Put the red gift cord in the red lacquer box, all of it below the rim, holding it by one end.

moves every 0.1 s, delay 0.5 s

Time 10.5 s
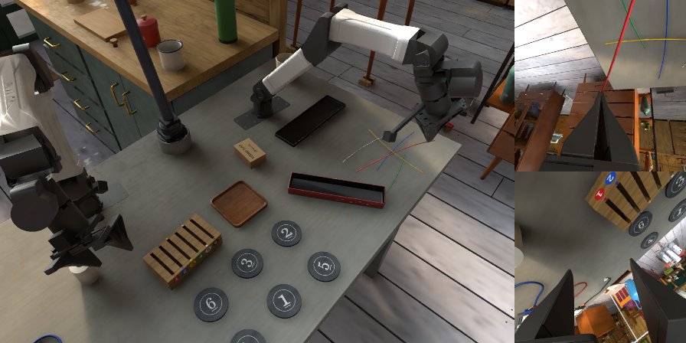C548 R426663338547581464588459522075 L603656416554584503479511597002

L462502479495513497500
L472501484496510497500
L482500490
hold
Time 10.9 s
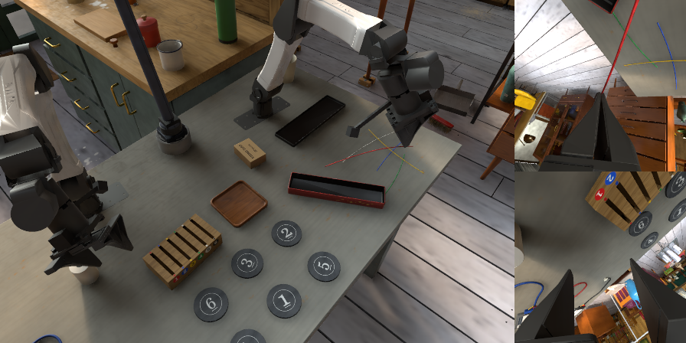C548 R426663338547581464588459522075 L583653404557580481504521598002

hold
hold
hold
hold
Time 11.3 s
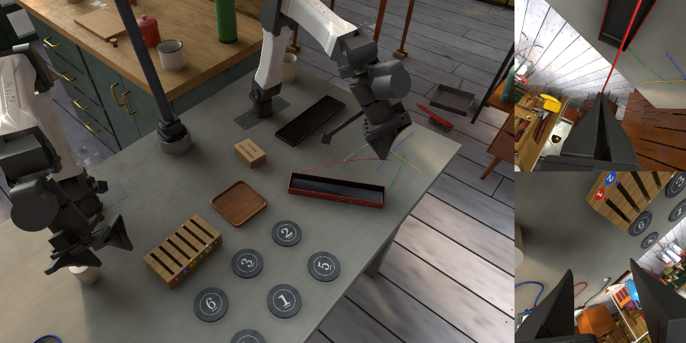C548 R426663338547581464588459522075 L571655397556577469518526595002

hold
hold
L499504498499502499500
L501513497499503499500
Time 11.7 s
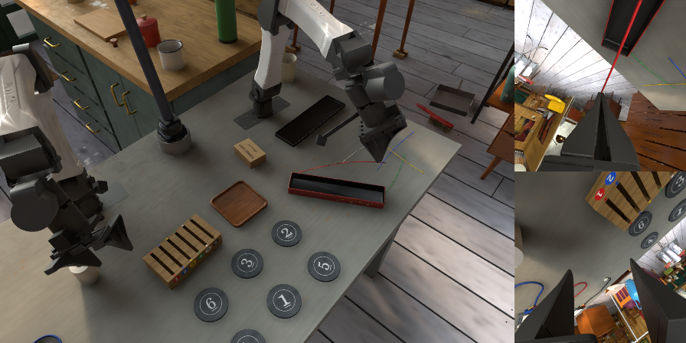C548 R426663338547581464588459522075 L570655397556577468518526595002

L503526495498504499500
L505537493498505498500
L504548495499504498500
L503555499500502498500
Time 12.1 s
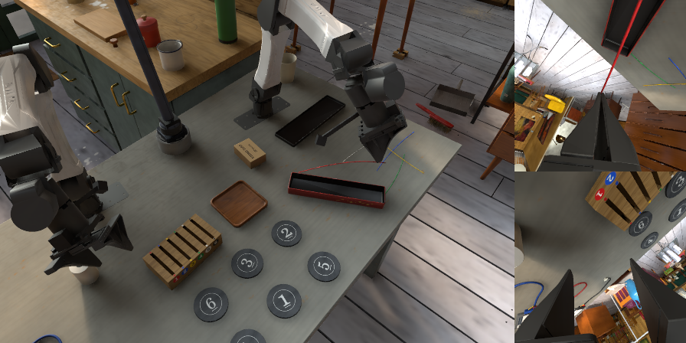C548 R426663338547581464588459522075 L570655397556577468518526595002

L501557503
L500555503
L500546503501500500500
L501536502
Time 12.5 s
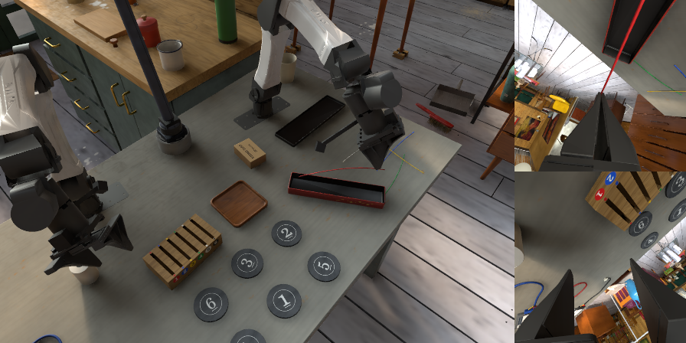C548 R426663338547581464588459522075 L571665395557574464524528593002

L501527502
L500521502
L500516503
hold
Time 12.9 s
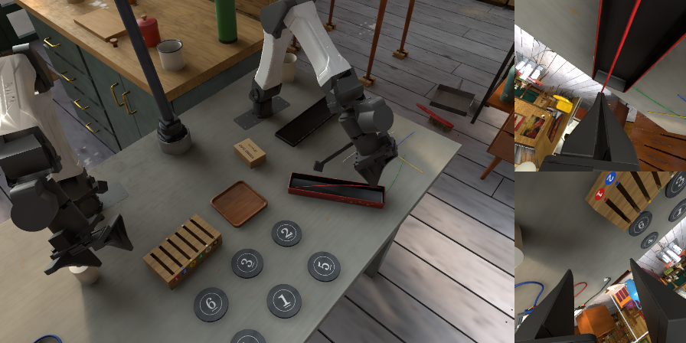C548 R426663338547581464588459522075 L572680394557573463524528593002

hold
hold
L500508503502500500511
hold
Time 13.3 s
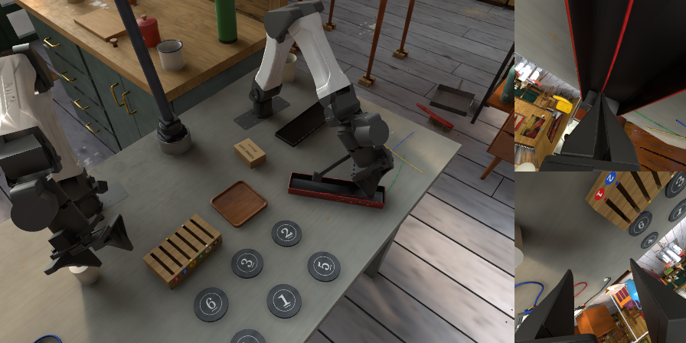C548 R426663338547581464588459522075 L572687394557573463524528593002

hold
hold
L498508506
L498500506503499500500
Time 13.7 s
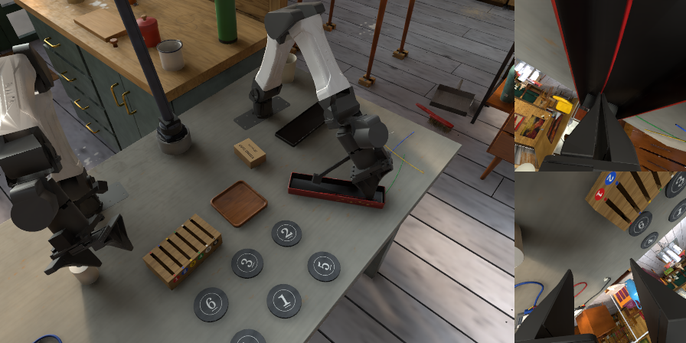C548 R426663338547581464588459522075 L572687393558572462525529592012

L498489507503499499500
L496470508501498496500
L493451509500498494500
L488436508498498492500
L485434510497498491533
L484443510497498492500
